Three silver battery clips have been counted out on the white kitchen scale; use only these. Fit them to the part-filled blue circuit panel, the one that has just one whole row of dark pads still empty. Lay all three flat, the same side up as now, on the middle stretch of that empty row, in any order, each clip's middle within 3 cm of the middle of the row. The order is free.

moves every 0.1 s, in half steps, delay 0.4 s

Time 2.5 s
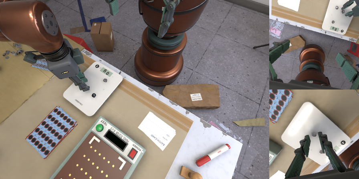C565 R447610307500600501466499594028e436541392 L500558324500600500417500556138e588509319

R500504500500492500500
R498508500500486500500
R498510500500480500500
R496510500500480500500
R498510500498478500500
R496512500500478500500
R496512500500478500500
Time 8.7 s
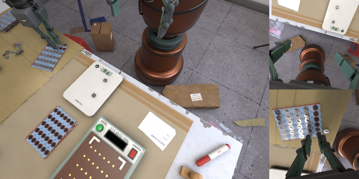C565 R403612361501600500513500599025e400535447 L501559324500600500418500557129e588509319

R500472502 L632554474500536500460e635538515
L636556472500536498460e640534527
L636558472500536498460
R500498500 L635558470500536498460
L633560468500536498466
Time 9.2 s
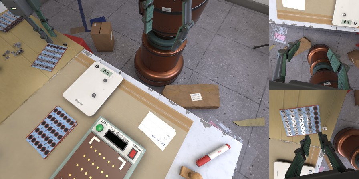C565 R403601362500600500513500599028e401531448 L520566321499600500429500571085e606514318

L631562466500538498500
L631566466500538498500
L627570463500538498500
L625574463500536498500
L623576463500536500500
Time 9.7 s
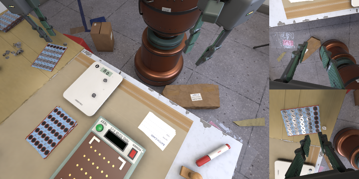C565 R403600361500600500513500599028e401531448 L547578315499600500450500586040e633522326

L621582467500536500500
L617586468498538500500
L610596471498538498500
L604604475498538498500
L593614481498536498500e529504542
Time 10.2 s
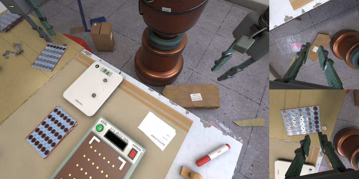C565 R403600361500600500513500599028e401531448 L573593307499600501474499596028e654527340

L582622490498536500500e522504531
L564630502498536500500e510506513
L547636512498538500500e502506498
L527642524498538500500
L510644531498538500500
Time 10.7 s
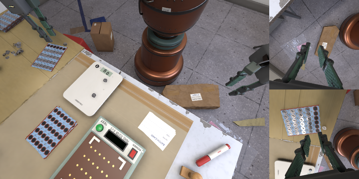C565 R403600361500600500513500599028e401531448 L592611302500600501497499600028e664528353

L495644540498536500500
L484642546498536502500
L473638553498536502500
L467636556500538502500
L458632561500538502500
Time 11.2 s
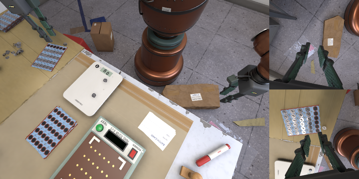C565 R403600361500600500513500599028e401530448 L602642305501600501525499597028e664529352

L454630563500538502500
L450628566500536502500e445590427
L447624568500536502500e440596432
L443622570498536502500
L441618571498538502500
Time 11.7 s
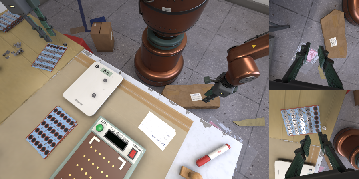C565 R403600361500600500513500599028e401530448 L597670315501600500550499587028e657538339

L441616573498538502500
L438614575500538502500
L436612577500536502500
L436612579500536500500
L436610579500536500500e418626492
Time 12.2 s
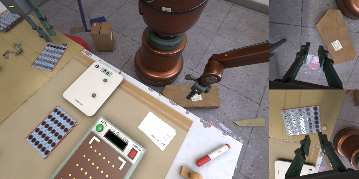C565 R403600361500600500513500599028e401530448 L586695329501600500570500571028e644558325

L436610579500536500500e415622502
L438610579500538502500e414618512
L440610579500538502500e417618522
L444612580500538502500e415614532
L446614580500536500500e416612540
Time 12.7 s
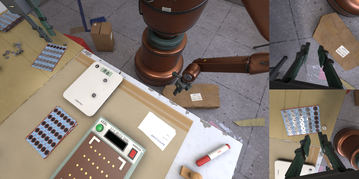C565 R403600361500600500513500599028e401530448 L573718344501600500586499551028e630584320

L448616580500536500500e415608550
L450616578500536502500e416604558
L452618579500536502500
L454616575500536502500
L459606570500534502500
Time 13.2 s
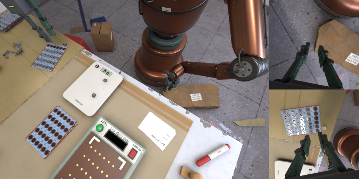C565 R403600361500600500513500599028e401530448 L561741360501600500596499527028e612608324

L466592560498530500500
L474570547500522500500
L480550534500516500500
L489530521
hold
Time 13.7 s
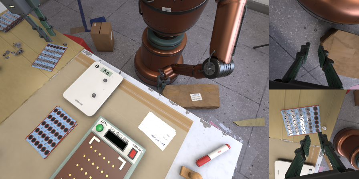C565 R403600361500600500513500599028e401530448 L552765375500600500600500502028e595628337

hold
L498500500
hold
hold
R502496502 L498498500
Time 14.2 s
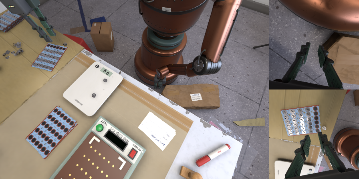C565 R403600361500600500513500599028e401530448 L549773381501600500600499493028e588636346

Re500502502 Le501504490
Re496508503 L500496500e503510478
R500498500e494518501 Le506518468
Re492526501 L500498498e507524461
Re490530501 Le507528461
Re490532501 Le505530460
R500500500e490530499 L500500498e504528464
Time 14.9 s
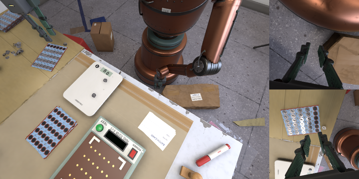C565 R403600362500600500513500599028e401531448 L548773381500600500600500493028e588636345

Re492526499 L502502500e503524472
L502502500e502516482
L500502502
hold
hold
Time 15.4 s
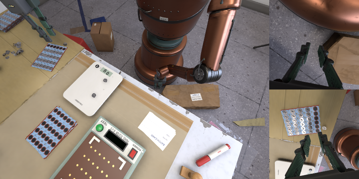C565 R403600362500600500513500599028e399536448 L548773381500600500600500493028e590642337

hold
L504506502500490500500
L506512503500478500500
L510522503502464500500
L510530503502458500500
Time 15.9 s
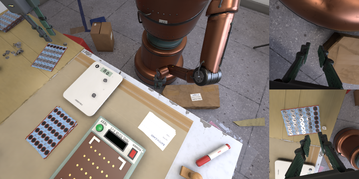C565 R403599362500600500513500599028e398539448 L548773381500600500600500493028e590643335

L510538503502454500500
L509542505502454500500
L509546505502452500500
L512548503502454500500
L509550505502454500500
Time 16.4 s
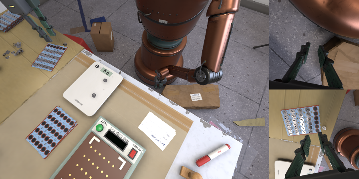C565 R403600362500600500513500599028e398539448 L550777381500600501599499511028e593646338

L509550505502454500500
L507550505502454500500
L510550503502452500500
L506548503502452502500
L506544501502454500500
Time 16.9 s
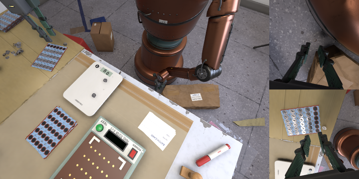C565 R403600361500600500513500599028e398539448 L551787382500600503590499543028e599652347

L502536500502460502500
L500528500502468500500
L502516500500478500500
hold
L502502502
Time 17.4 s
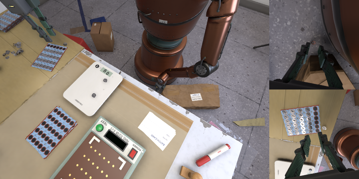C565 R403600361500600500513500599028e398539448 L553796383499600505572498570028e601658358

hold
hold
hold
L500502498
L500506500
